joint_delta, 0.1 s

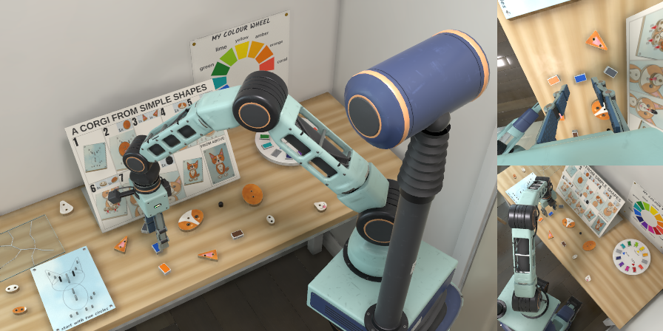R joints -25 42 -1 90 1 48 -49, 528 227 65, 0 0 -100, 95 -30 0, 54. Torso joints 317. Base. Camera -346 835 1314, 48 -53 -70, -76 -65 -2

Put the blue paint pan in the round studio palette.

R503508508495500494488500 B500500500
